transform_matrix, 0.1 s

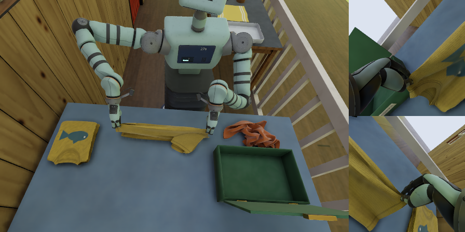R 441 -388 959, 0 -1 -100, 100 -9 0, 0, tips 13 37 102, 18 49 105, 2 48 104. L 480 39 959, 0 0 -100, -100 9 0, 0, tips 14 -38 102, 18 -50 104, 4 -49 104. Base. Camera 863 -180 1697, -53 7 -85, 5 100 5
right matrix: 0.087 0.996 0.001 0.441 0.996 -0.087 -0.006 -0.388 -0.006 0.001 -1.000 0.959; gripper: 0.000; thumb: 0.013 0.037 0.102; index: 0.018 0.049 0.105; middle: 0.002 0.048 0.104
left matrix: -0.086 -0.996 -0.001 0.480 -0.996 0.086 0.000 0.039 0.000 0.001 -1.000 0.959; gripper: 0.000; thumb: 0.014 -0.038 0.102; index: 0.018 -0.050 0.104; middle: 0.004 -0.049 0.104
base: 0.000 0.000 0.000

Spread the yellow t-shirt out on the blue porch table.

right matrix: 0.087 0.996 -0.004 0.420 0.996 -0.087 -0.005 -0.386 -0.005 -0.003 -1.000 0.966; thumb: 0.018 0.069 0.081; index: 0.016 0.024 0.092; middle: 0.004 0.037 0.099
left matrix: -0.086 -0.996 -0.007 0.459 -0.996 0.086 0.002 0.041 -0.001 0.007 -1.000 0.966; thumb: 0.018 -0.067 0.082; index: 0.016 -0.027 0.093; middle: 0.004 -0.038 0.099
